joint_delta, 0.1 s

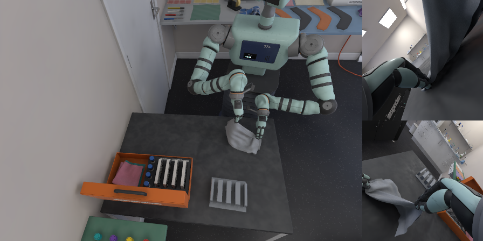R joints 57 22 -34 116 79 -135 97, 475 -31 167, 0 0 -100, 96 27 0, 0, tips 10 35 104, 17 36 103, 4 45 107. L joints 53 38 -86 121 23 -126 147, 446 97 18, 54 7 -84, -83 -12 -54, 0, tips 13 -33 106, 18 -44 106, 4 -42 106. Torso joints 243. Base. Camera 1118 -35 1010, -54 -25 -80, -32 94 -8

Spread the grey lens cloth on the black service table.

Rt505520491i498491495m501490495 L500505509510510498494500t503470488i498517493m500507496 B500500500
